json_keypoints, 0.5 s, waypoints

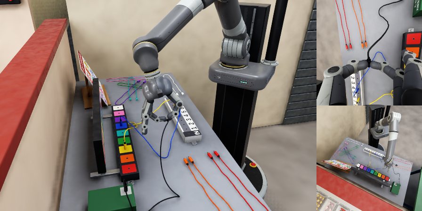R 618 -73 994, -3 32 -95, 62 -74 -27, 4, tips 0 -15 159, 30 97 176, 0 12 160, -30 95 176. Base. Camera 1370 367 1535, -74 -47 -48, -53 85 -1
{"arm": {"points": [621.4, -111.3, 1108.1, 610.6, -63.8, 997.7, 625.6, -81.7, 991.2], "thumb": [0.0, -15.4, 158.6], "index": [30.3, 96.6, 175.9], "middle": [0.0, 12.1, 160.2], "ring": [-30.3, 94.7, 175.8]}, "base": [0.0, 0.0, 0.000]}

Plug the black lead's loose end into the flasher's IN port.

{"arm": {"points": [501.5, -166.6, 1075.3, 518.0, -79.2, 994.1, 535.4, -88.8, 989.9], "thumb": [0.0, 4.5, 144.3], "index": [30.3, 96.5, 176.0], "middle": [0.0, -16.4, 138.8], "ring": [-30.3, 94.8, 175.7]}, "base": [-0.1, 0.0, 0.000]}
